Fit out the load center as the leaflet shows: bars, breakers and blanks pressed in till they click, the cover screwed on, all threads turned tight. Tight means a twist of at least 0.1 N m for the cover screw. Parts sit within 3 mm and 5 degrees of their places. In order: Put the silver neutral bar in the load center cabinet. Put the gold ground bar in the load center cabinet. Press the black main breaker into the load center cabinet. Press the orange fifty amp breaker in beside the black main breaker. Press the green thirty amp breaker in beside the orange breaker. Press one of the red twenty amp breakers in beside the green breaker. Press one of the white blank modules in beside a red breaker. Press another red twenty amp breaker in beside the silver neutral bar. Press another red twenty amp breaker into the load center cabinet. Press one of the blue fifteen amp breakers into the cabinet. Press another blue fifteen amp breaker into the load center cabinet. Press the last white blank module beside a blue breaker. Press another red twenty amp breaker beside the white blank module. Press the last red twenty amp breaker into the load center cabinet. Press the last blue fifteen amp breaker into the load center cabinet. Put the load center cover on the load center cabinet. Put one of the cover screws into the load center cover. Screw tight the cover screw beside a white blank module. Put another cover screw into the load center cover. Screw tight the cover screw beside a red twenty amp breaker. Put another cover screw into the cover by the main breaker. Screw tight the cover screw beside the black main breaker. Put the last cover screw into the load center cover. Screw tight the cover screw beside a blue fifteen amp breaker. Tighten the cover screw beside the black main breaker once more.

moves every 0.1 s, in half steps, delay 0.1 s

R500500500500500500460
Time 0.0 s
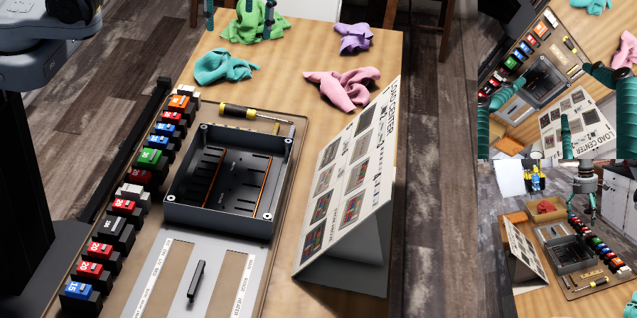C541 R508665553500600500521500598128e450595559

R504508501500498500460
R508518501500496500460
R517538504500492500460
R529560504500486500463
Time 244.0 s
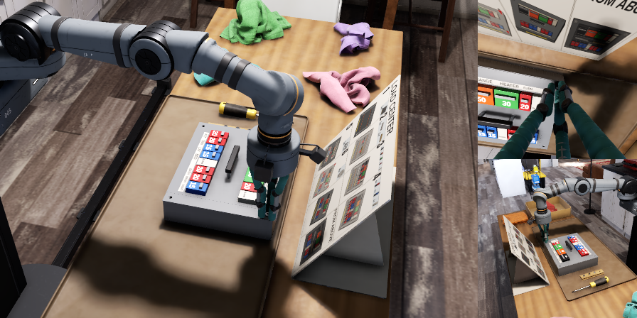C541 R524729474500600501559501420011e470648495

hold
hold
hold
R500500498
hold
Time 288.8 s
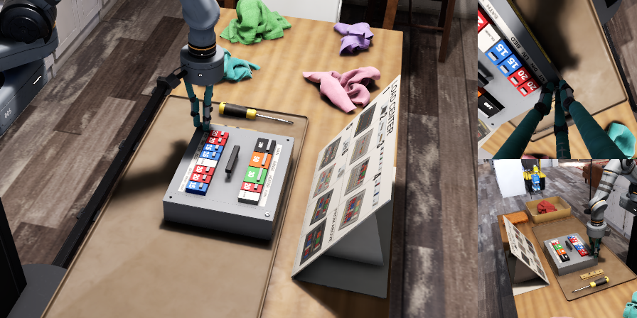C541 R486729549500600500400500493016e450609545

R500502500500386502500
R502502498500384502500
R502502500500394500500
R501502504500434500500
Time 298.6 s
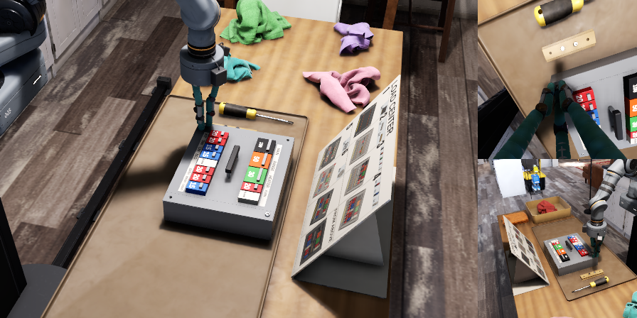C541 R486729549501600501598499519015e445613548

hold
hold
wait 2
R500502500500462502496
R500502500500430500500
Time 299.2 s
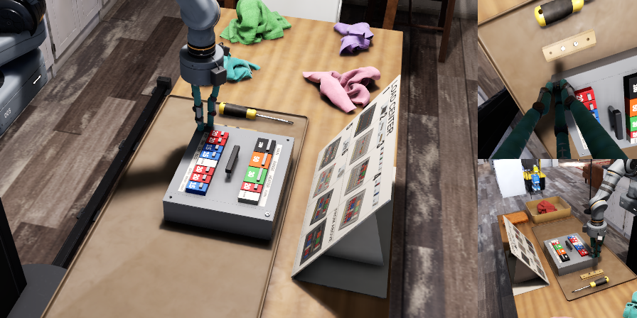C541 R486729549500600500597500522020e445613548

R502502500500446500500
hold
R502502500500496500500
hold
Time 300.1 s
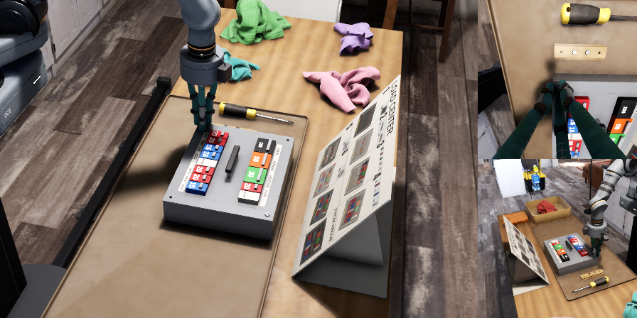C541 R486729549500600500585500552013e446612548

hold
hold
hold
hold
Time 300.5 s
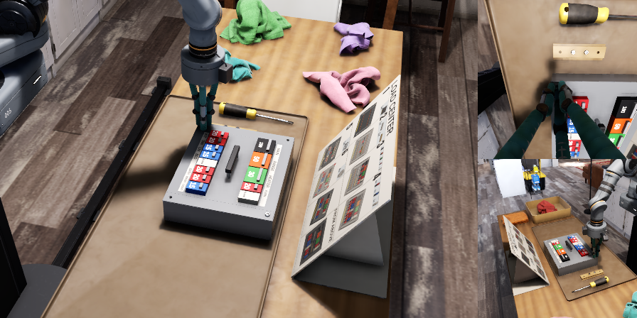C541 R486729549500600500586500551010e446613548

hold
hold
hold
R498500502502524498500e488506504
R498500502502566498500
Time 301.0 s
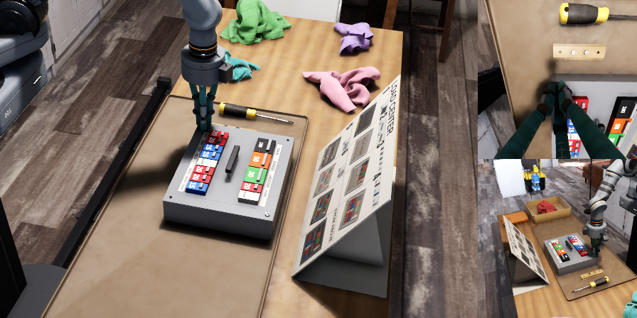C541 R486729549500600500586501551009e446613548

R498500502500600500500
R498500502500610502500
R498502500502612502500
R498502500502610500500
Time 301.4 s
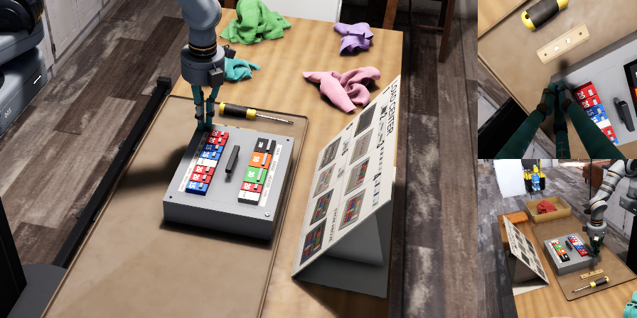C541 R486729549500600500598500481009e444614548

R498502500500586500500
R498502502500542500500
R498502502500512500500
hold
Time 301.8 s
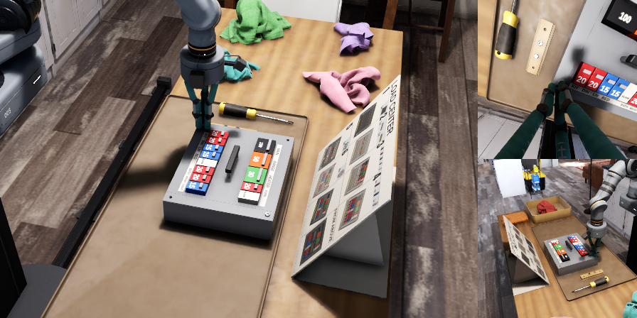C541 R486729549500600500578500438009e443615549

hold
R498502502500500502511
hold
hold
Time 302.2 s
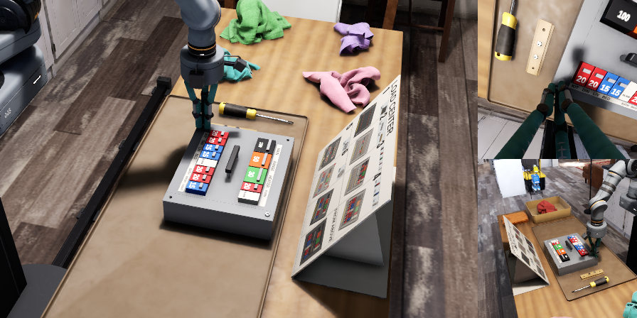C541 R486729549500600500578500437010e443615549

hold
R498502500
hold
hold
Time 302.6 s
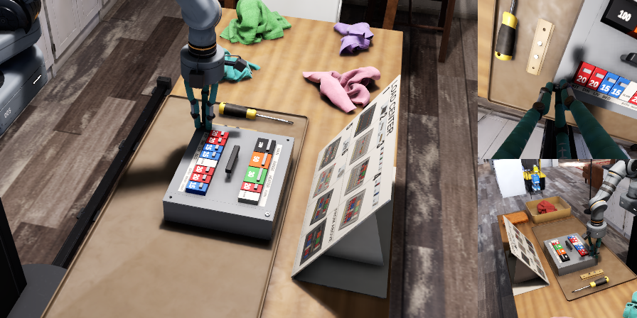C541 R486729549500600500578500437019e443615549

hold
hold
hold
R500488500
R500472498
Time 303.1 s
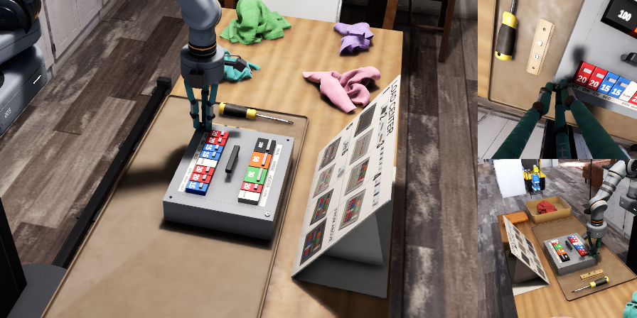C541 R486729549500600500578500437020e443615549

R501456494
R502450488500498500500
R504464483500490500500
R505482479500476500500
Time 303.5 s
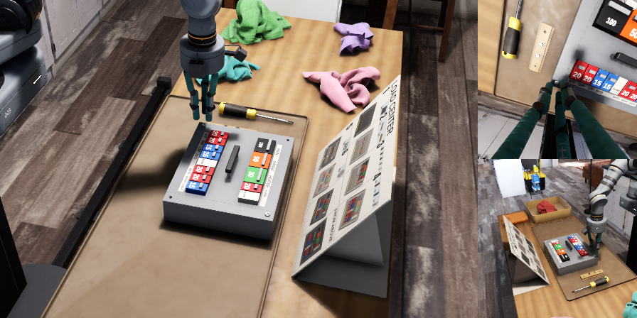C541 R486720548500600500579500438020e440609547

R506492475500452500500
R507496469500432500500
R510498458500420500500
R512500448500414500500
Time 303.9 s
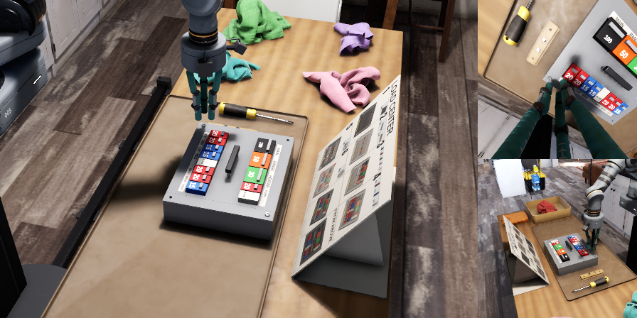C541 R488718543500600500594500466020e441608544

R512500444500414500500
R512500446500414500500
R512500446500414500500
R512500446500414500500e513504464
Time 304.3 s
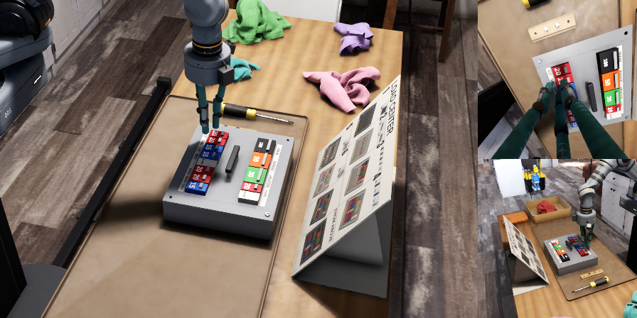C541 R491718530500600501593500538020e445607534

R512500446500414500500
R510500446498414500500
R510500448498418500500
R511502452500424500500
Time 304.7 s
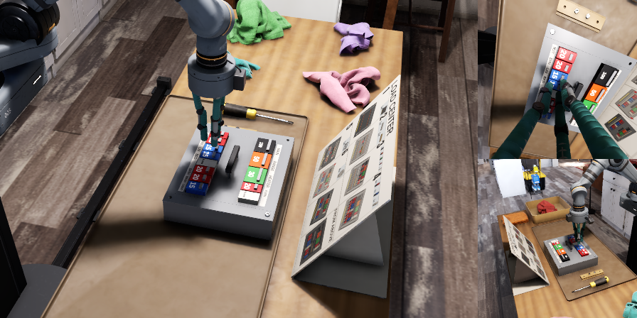C541 R493718520500600500558500581020e448608528

R508500460500438500500
R506500471500452500500
R503500481500468498500
R502500488500480498500
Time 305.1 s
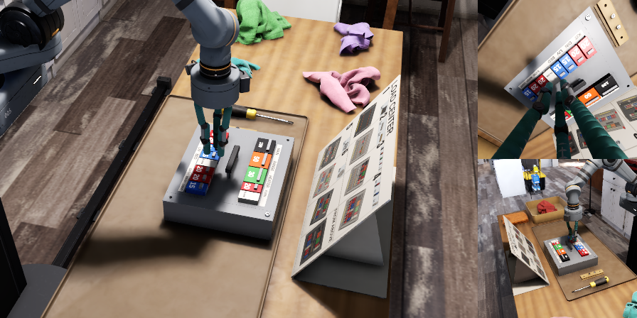C541 R495718510500600500511500599020e450608521

R501500494
R502500500500498500500
hold
hold
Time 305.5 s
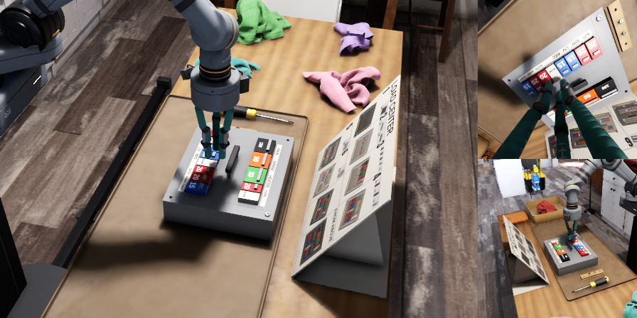C541 R495718509500600500505500600020e450608520

hold
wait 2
B500503500
B500513500
B500526500
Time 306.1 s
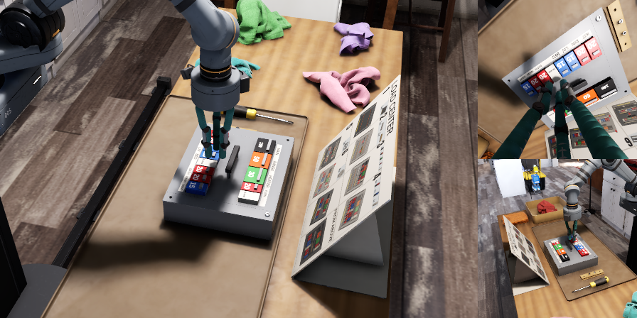C541 R495718510500600500505500600020e451608522

B500540500
B500551500
B500558500
B500561500
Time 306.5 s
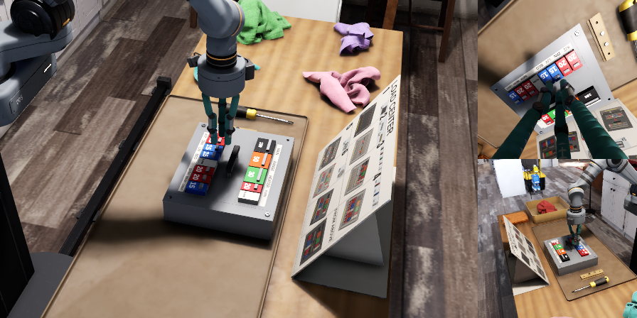C541 R499718525500600501505499600020e454608536

B500560500
R500500498 B500557500
B500550500
B500541500
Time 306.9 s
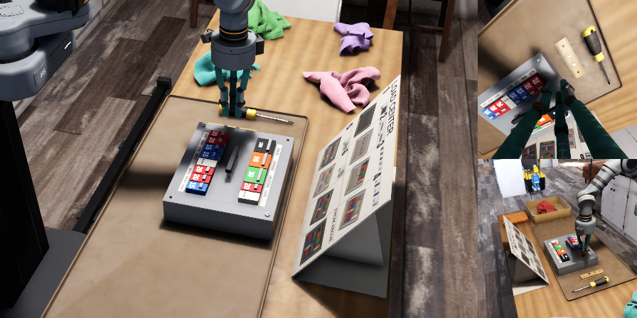C541 R505718553500600500505500600020e461608567

B500529500
B500515500
hold
hold
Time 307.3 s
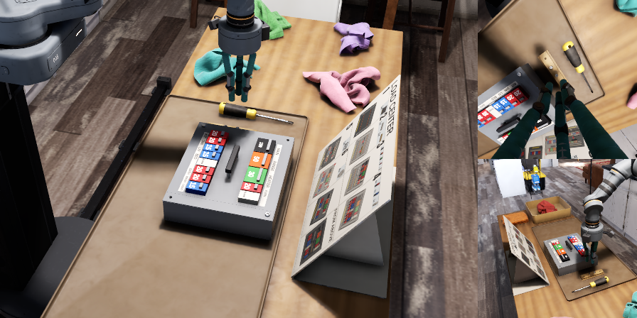C541 R508718564500600500505500600020e462608575

hold
hold
hold
hold
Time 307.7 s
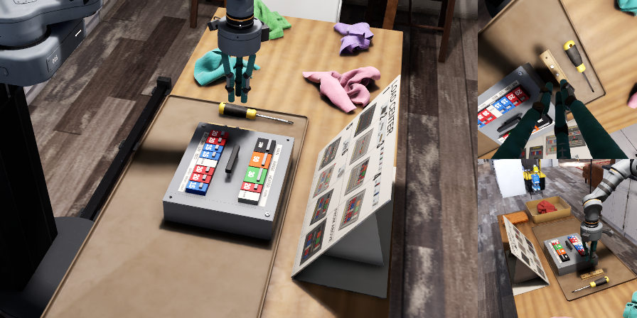C541 R507718563500600500505500600020e462608574

hold
R500512500
R500526500
R500546498
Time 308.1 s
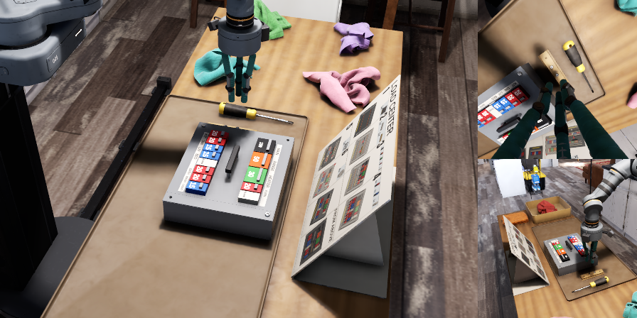C541 R507719563500600500505500600020e463608574

R500560498
R500562498
R500552498
R500534498
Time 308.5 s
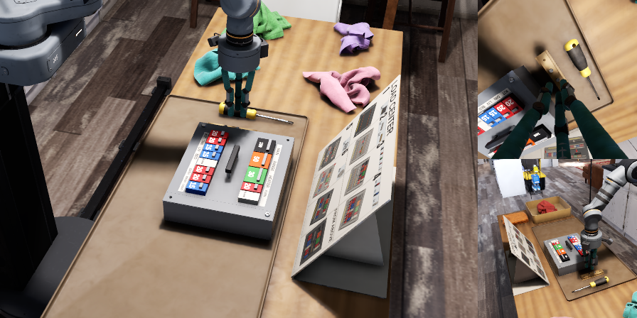C541 R507732563500600500505500600020e468616573

R500520500
R500510500
hold
hold
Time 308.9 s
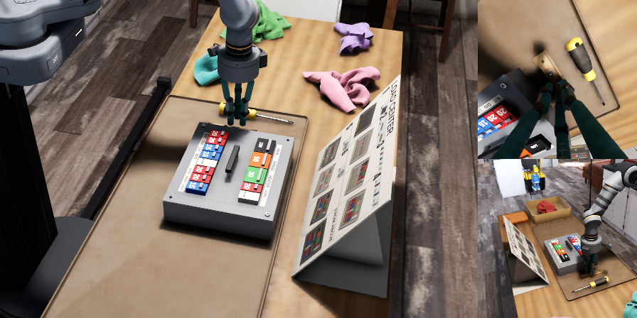C541 R507736563500600500505500600020e470618572

hold
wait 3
R500508500
R502516500500498502500
R502522502
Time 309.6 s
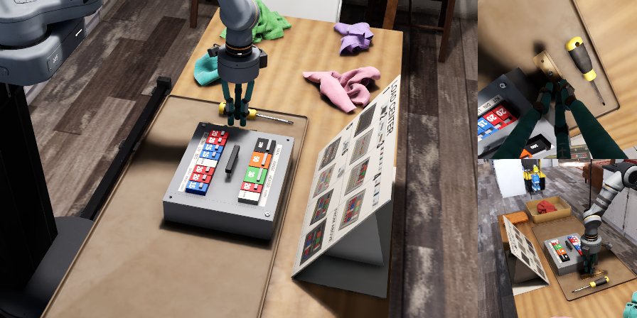C541 R507737563500600500505500600020e470618572

R502526502
R500520500
R500512500
hold
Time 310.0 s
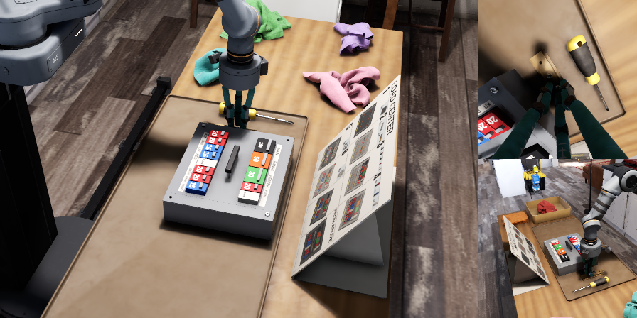C541 R508742563499600500504500600020e472622572

hold
R500500500500500500487
hold
hold
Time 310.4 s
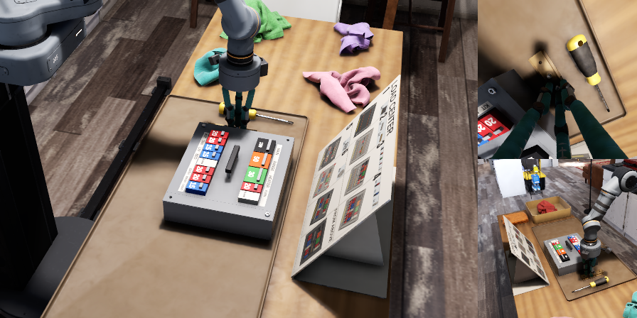C541 R508742563499600500504500600016e472622572

hold
hold
hold
R500500500500500500496
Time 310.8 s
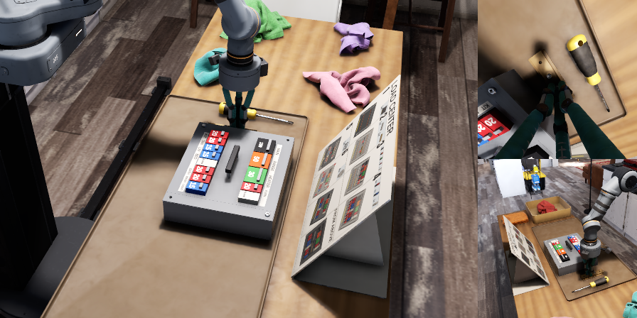C541 R508742563499600500504500600010e472622572

hold
hold
hold
R500488500
R502472498
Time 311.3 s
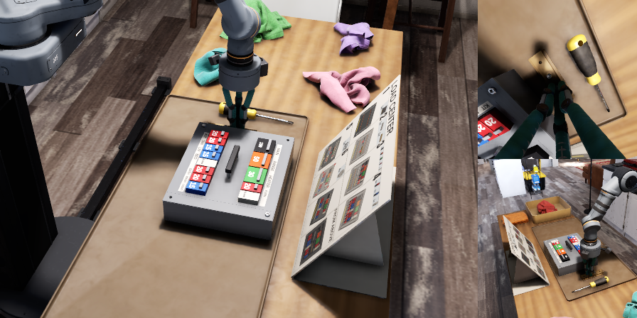C541 R508742563499600500504500600009e472622572

R509452493
R518440485
R527446478500496500500
R529462475500488500500
